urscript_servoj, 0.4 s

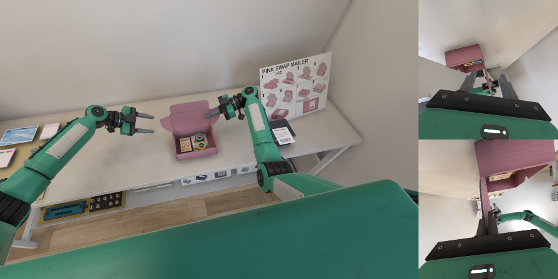R joints 33 3 6 62 70 -99 92, 675 -121 941, -1 94 -35, -100 -1 0, 2. L joints 45 35 -54 73 107 -57 80, 677 133 936, 12 -83 -55, 92 -12 38, 54. Torso joints 767. Base. Head -12 55. Camera 127 -14 1547, 56 -12 -82, -21 -98 0
servoj([0.5785, 0.0542, 0.1040, 1.0763, 1.2147, -1.7201, 1.6071]) # right
rq_move(251) # right
servoj([0.7859, 0.6066, -0.9467, 1.2761, 1.8755, -0.9982, 1.3986]) # left
rq_move(129) # left
set_torso([0.767])
set_base([0.000, 0.000, 0.0000])
set_head([-0.2090, 0.9588])

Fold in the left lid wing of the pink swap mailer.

servoj([0.5773, 0.0542, 0.1043, 1.0796, 1.2151, -1.7201, 1.6071]) # right
rq_move(255) # right
servoj([0.8525, 0.4235, -0.8785, 0.8967, 2.0968, -1.2265, 1.4801]) # left
